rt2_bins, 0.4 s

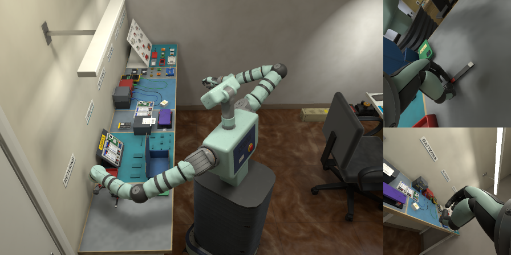R 429 -400 272, 56 -5 -83, 82 16 55, 0, tips 15 30 90, 15 49 92, 6 37 63. L 449 432 3, 7 5 -100, 80 60 8, 1, tips 15 -27 91, 16 -45 91, 6 -37 58. Base. Camera -483 1076 1450, 43 -62 -66, -82 -57 0

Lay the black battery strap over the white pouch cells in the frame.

0 128 128 128 128 128 128 255 128 128 128 128 128 128 128 128 128 126 127 142 128 128 128 255 128 128 128 128 128 128 128 128 125 128 128 128
